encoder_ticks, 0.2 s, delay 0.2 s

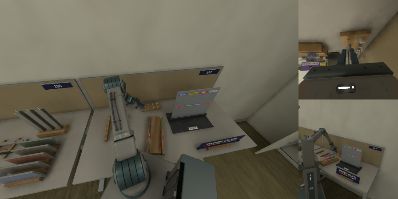R joints 50 59 -6 88 -55 56 -42, 250 -545 63, -64 -37 -67, 50 -87 1, 14. Torso joints 610. Base. Head -69 43. Camera -47 72 787, 26 -69 -68, -94 -35 0
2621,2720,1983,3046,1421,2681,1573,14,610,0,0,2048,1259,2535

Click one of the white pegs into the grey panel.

2664,2567,2001,3216,1476,2612,1599,8,610,0,0,2048,1261,2535
